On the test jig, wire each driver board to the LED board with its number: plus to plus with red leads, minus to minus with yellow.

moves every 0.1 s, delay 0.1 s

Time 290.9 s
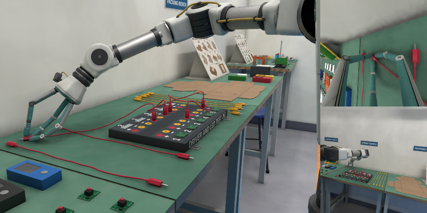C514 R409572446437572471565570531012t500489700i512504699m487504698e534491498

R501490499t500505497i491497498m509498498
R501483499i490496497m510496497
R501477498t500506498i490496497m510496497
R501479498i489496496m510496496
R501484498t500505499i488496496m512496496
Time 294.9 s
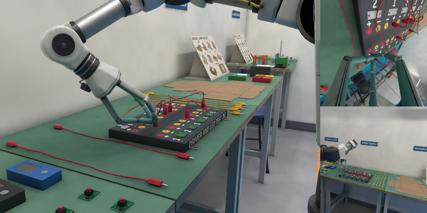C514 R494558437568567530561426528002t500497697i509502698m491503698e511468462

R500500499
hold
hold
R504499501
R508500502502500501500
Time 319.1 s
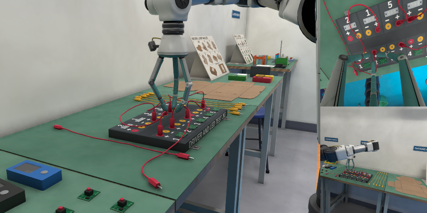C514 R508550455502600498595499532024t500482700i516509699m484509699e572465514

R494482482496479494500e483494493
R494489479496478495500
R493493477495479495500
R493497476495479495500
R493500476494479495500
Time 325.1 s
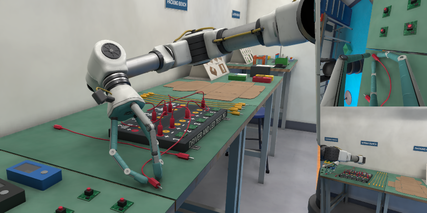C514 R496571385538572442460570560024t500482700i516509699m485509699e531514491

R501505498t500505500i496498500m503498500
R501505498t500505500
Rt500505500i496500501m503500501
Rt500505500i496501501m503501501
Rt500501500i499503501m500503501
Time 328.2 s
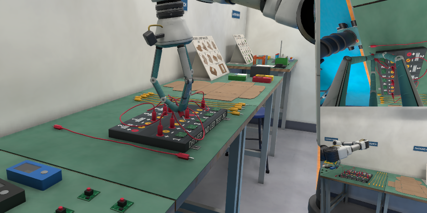C514 R513543422511599511460494592002t500496697i509503698m491503698e538461495

R498500535520503509500
R485500531520503509500
R474500524520503509500
R465500515520502510500
R460502509521502510500
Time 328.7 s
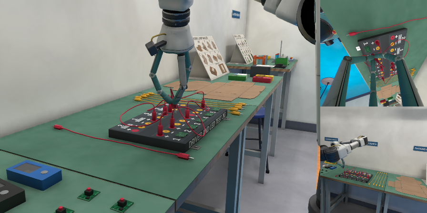C514 R505543438499591541468461586002t500496697i509503698m491503698e534454488

R459504505520502511500i486497495m513497495e471485455
R460508504520502511500e472482449
R463515504519502511500e472489448
R468524504518501511500e471502452
R478530503514501508500
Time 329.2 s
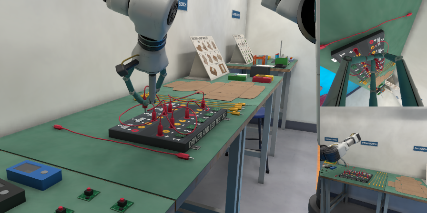C514 R487548442488573567479432571002t500496697i509503698m491503698e520449466

R488531501509500505500
R497525499504500503500
R500518499
R501509499m514497495
hold
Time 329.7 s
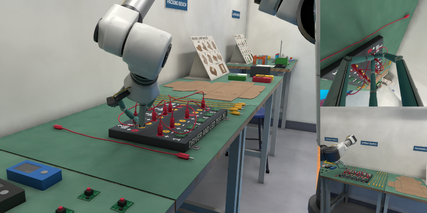C514 R483558443485567573482426565002t500496697i509503698m491503698e514456459

Rt500502499
hold
hold
R500500502500500499500
R498501506500500498500
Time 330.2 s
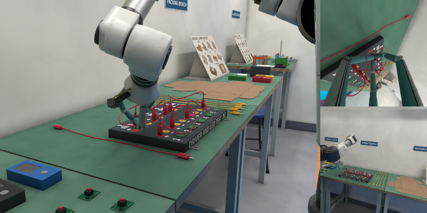C514 R483558444485567572482426565002t500496697i509503698m491503698e514456459

R498502508500500497500
R498502507
R499502504500500498500
R500503501
R500504499
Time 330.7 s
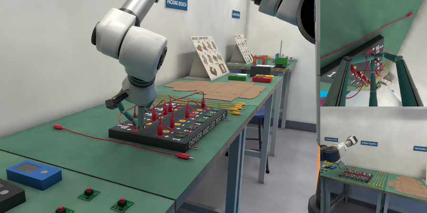C514 R482560447487568572480427565002t500496697i509503698m491503698e514457462

R501504499t500502500
R500504499
R501504499
hold
Ri487496495m515497494
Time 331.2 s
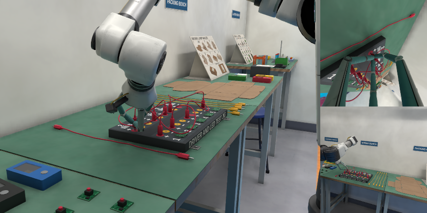C514 R483562447487568572480427565002t500497697i509504698m491503698e514458461

hold
R500500499
hold
Rt500503499i484494494m516496494
R500501498t500504498i483494493m518495493
R501503498
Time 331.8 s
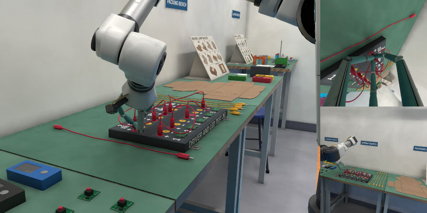C514 R482562446487568572480427565002t500497697i509504698m491504698e513458461

R501504498i483493493
R501504499t500503499i483494493
R500503499
hold
hold
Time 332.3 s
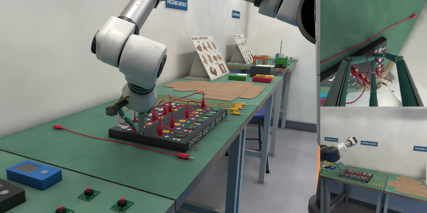C514 R482563446487568572480427565002t500498696i509504698m491504698e513459461

Rt500502500
hold
Rt500501500i487495495m513496495
R501500500i496498499m505498499
R501499501t500500499i501500500m499500500
R500498501t500498500i501501500m499501500
R500497501499500500500t500497500i502501500m498501500
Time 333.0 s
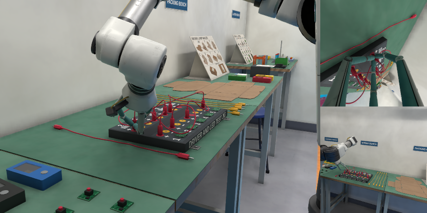C514 R483563446487568572480427565003t500498696i510505699m490505698e513459461

R500496502494500499500t500497500i502501500m498502500
R500495503487500498500t500496500i503502500m497502500
R499494505481500497500
R499494506478500496500i500501500
R499494506477500496500t500495501i500500501
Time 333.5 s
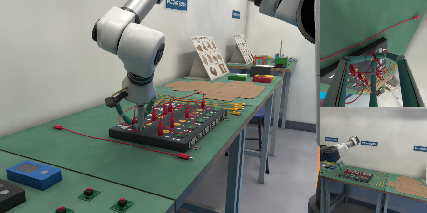C514 R482562447490581557477442578012t500492697i513507698m487507698e522457475

R499495507477500496500
R499495507477500496500
R498496507477500495500m500500501
R498496506477500495500t500499501
R498497506478500495500t500498502i497499500
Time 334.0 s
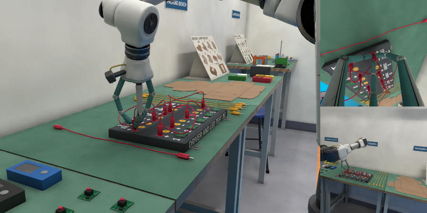C514 R482562449495596528475472593016t500488698i513507699m487507699e538463496

R499497506479500496500t500501501i496498500m504498500
R499498505481500497500t500503501i496498500
R500498503487500498500t500504500i495498500m504498500
R500499501t500504500i499500500m504498500
R500499499t500507497i491495496m508496497
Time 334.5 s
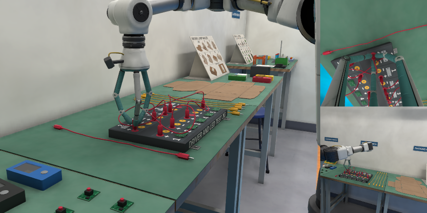C514 R482561449500600500474500597010t500489700i510505700m490506699e548471506

Rt500521491i473485487m526486488
Rt500528488i465480481m534481482
R501499498m533481482
R501500497t500526489
R501502498
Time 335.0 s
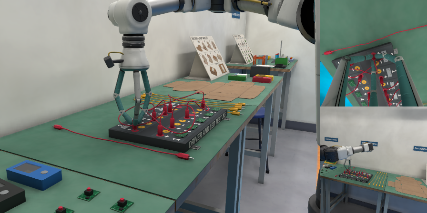C514 R482562449500600500474500597006t500492698i508505699m491505699e548471506

R502505498t500525489
R502508498t500527488i465479480m534480481
R502510498t500530485i461477476m538477477e499503500
R502512499t500533483i457474472m542475473
R502511499t500535483i455473471m544474472
